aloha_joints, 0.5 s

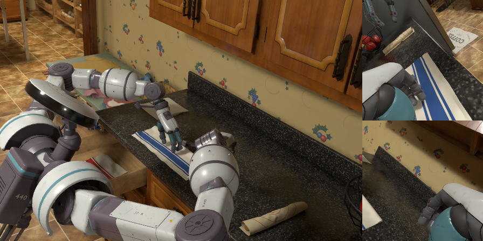R joints 6 110 42 130 73 -39 46, 669 -234 1079, 32 14 -94, 85 39 35, 40, tips 21 28 153, 30 88 155, 6 88 155. L joints -42 125 81 109 117 -56 -45, 693 133 944, 12 -1 -99, -1 100 -1, 62, tips 21 -17 153, 30 -99 155, 6 -100 155. Torso joints 300. Base. Camera -306 -1171 1957, 55 68 -47, 79 -60 6
[-0.735, 2.184, 1.416, 1.894, 2.050, -0.979, -0.784, 0.52, 0.021, -0.017, 0.153, 0.030, -0.099, 0.155, 0.006, -0.100, 0.155, 0.111, 1.916, 0.731, 2.276, 1.276, -0.687, 0.802, 0.33, 0.021, 0.028, 0.153, 0.030, 0.088, 0.155, 0.006, 0.088, 0.155, 0.300, 0.000, 0.000, 0.000]

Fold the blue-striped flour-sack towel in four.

[-0.751, 2.185, 1.402, 1.895, 2.039, -0.957, -0.794, 0.52, 0.021, -0.016, 0.153, 0.030, -0.099, 0.155, 0.006, -0.100, 0.155, 0.110, 1.916, 0.731, 2.275, 1.276, -0.687, 0.802, 0.34, 0.022, 0.028, 0.153, 0.030, 0.088, 0.155, 0.006, 0.088, 0.155, 0.300, 0.000, 0.000, 0.000]
